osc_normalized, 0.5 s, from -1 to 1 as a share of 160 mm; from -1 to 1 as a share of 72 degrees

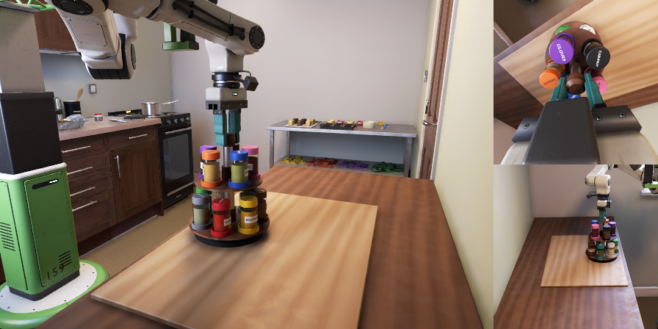R 654 26 253, 0 0 -100, 28 96 0, 35. Base. Camera 1016 -684 386, -39 89 -24, 92 40 -1

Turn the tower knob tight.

[-0.001, -0.001, 0.002, 0.002, -0.002, -0.818, 0.47, 0.000, 0.000, 0.000]
